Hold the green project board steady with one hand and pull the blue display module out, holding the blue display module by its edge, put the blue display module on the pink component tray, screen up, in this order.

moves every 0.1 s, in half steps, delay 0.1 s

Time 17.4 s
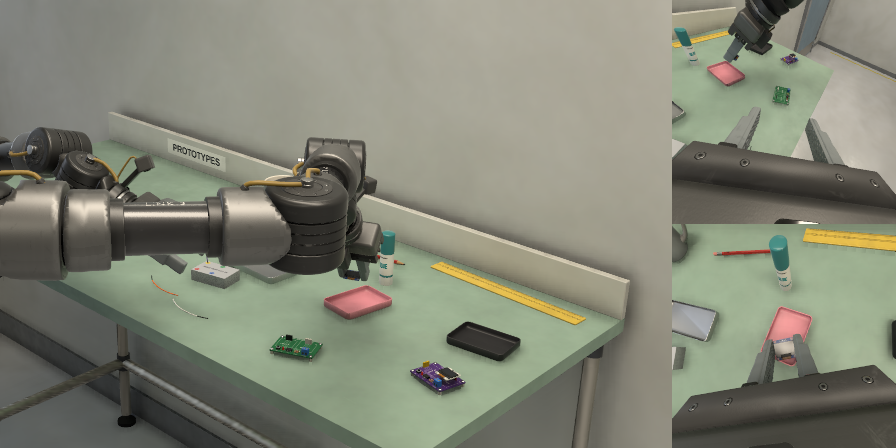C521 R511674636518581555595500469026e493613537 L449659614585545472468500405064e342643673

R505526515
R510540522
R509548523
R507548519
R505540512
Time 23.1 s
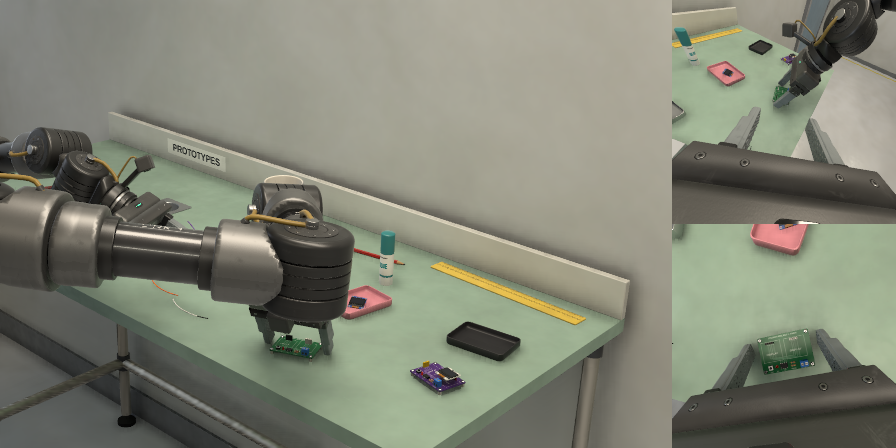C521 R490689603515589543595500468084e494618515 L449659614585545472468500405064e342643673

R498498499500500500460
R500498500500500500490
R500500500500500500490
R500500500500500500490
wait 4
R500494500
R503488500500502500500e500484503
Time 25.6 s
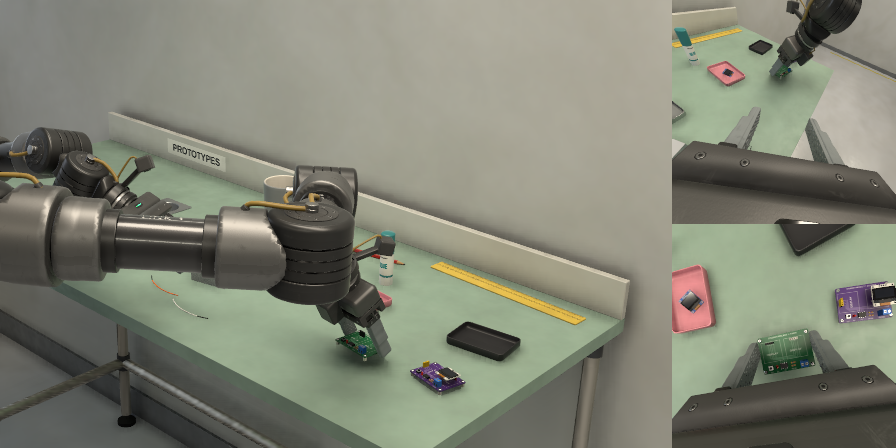C521 R516685598535589529564500423069e494614519 L449659614585545472468500405064e342643672

R500500500
hold
R500502500
R500508500
R500514500
R500518500
R498518499
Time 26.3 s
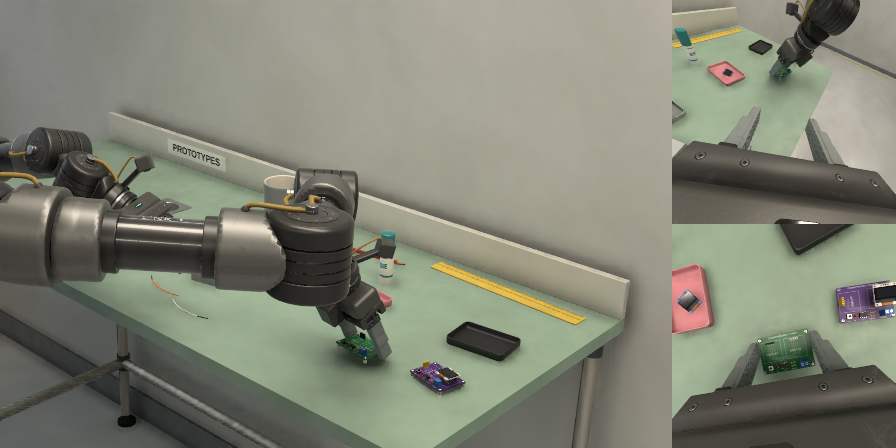C521 R516686599535589529564500423069e494615519 L449659614585545472468500405064e342643672

R498512499
R500506500500500500515
hold
hold
hold
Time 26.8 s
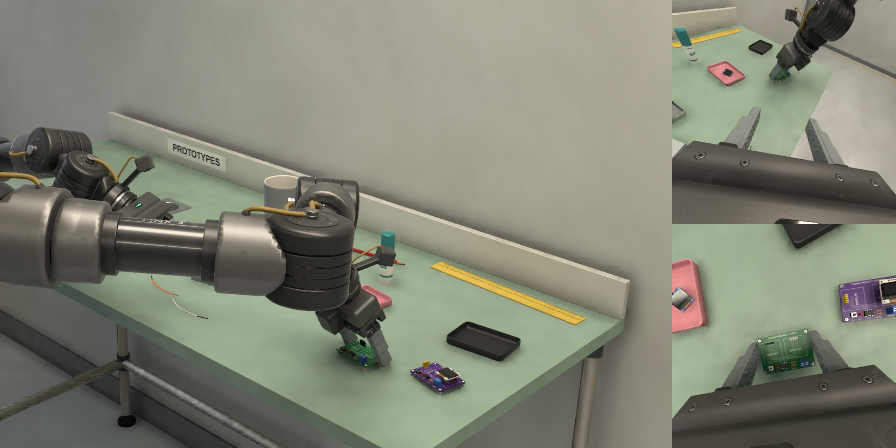C521 R516689598535589529564500423072e494616519 L449659614585545472468500405064e342643672

hold
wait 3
R497494497
R492484494
R486466488
R482450484
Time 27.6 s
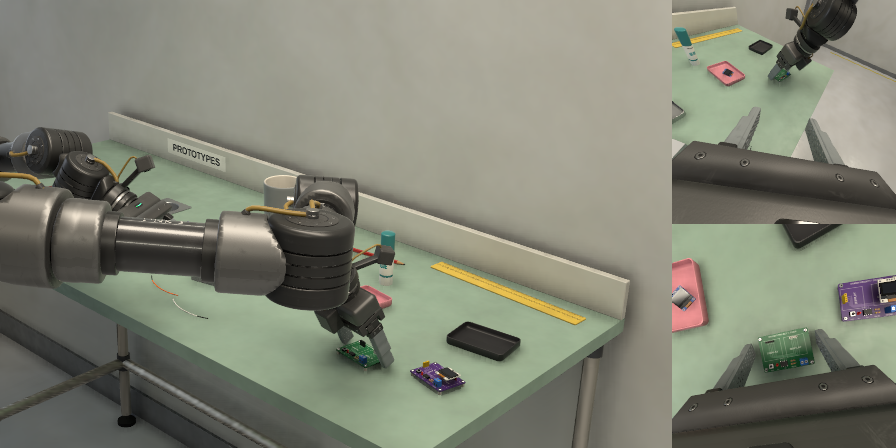C521 R516688598535589529564500423084e494616518 L449659614585545472468500405064e342643672

R477432481e502454486
R471418478e499430486
R468408476e496414483
R468406473e491412482
R471408475e488414480
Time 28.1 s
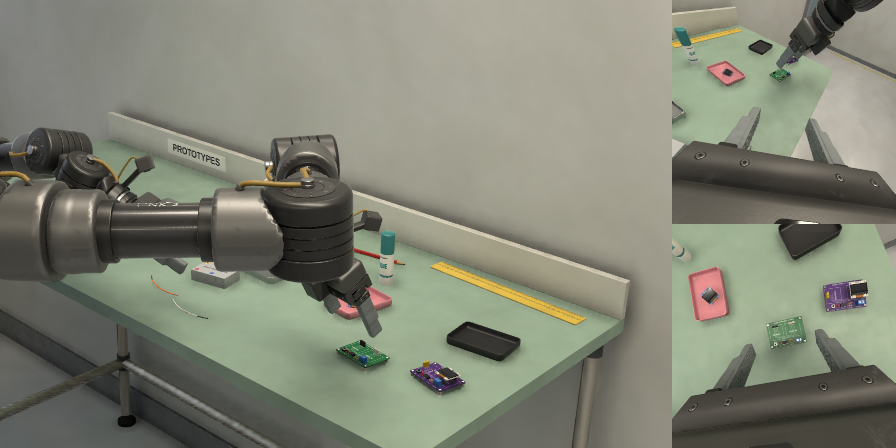C521 R510671593535589529564500423084e494603514 L449659614585545472468500405064e342643672

R474418475e486424483
R480438483e488444487
R486460488e491464492
R494482495e495482496
hold
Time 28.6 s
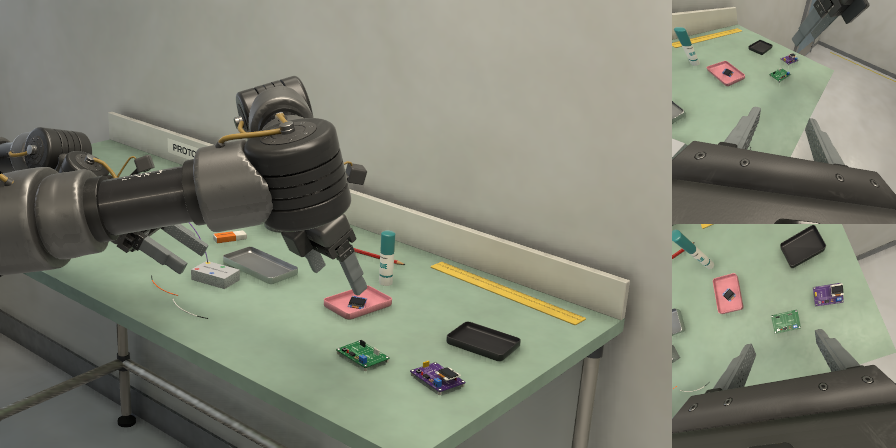C521 R504654588535589529564500423084e491587510 L448659614585545472468500405064e342643672

hold
hold
hold
hold
hold
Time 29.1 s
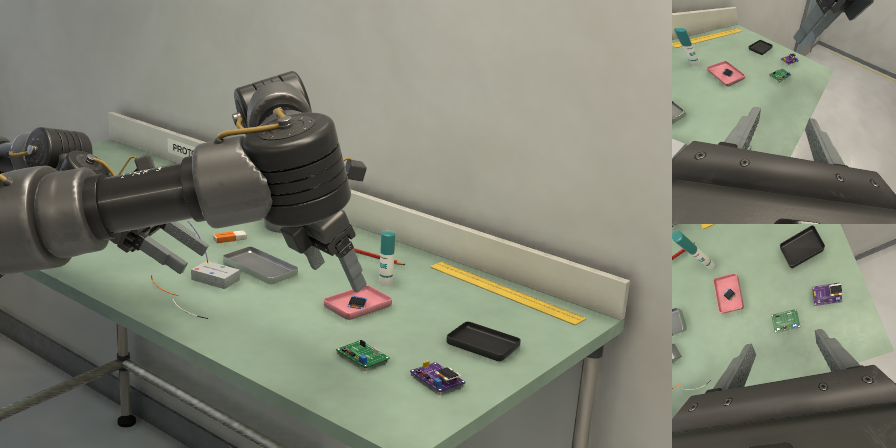C521 R504653588535589529564500423084e491586510 L449659614585545472468500405064e342643672

hold
hold
hold
hold
hold
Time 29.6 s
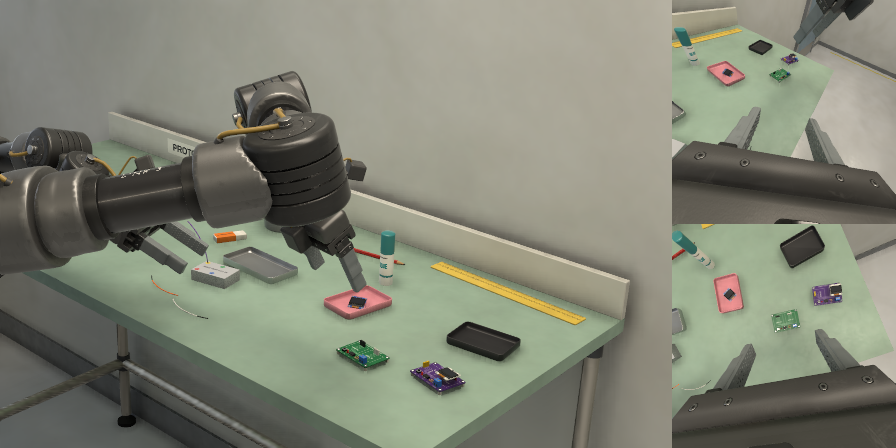C521 R504653588535589529564500423084e491586510 L449659614585545472468500405064e342643672

done
